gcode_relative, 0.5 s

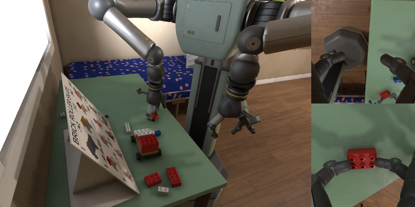R 322 -99 17, -1 -1 -100, -96 -28 2, 38, tips 0 -28 127, 23 94 137, 0 27 130, -23 95 135. L 380 253 132, 0 0 -100, 83 -55 0, 58, tips 0 39 136, 23 -100 131, 0 -37 137, -23 -102 129. Base. Camera 928 355 530, -70 -51 -50, -62 79 5

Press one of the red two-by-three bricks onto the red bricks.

T1 G91 G1 X1.0 Y0.0 Z56.0 A0.0 B0.0 C4.6 S22.0
T1 M100 (thumb) 0.0 5.8 -1.4
T1 M100 (index) 0.0 -2.8 2.1
T1 M100 (middle) 0.0 -5.6 -1.2
T1 M100 (ring) 0.0 -4.7 3.6
T2 G91 G1 X0.0 Y0.0 Z0.0 A0.0 B0.0 C0.0 S58.3
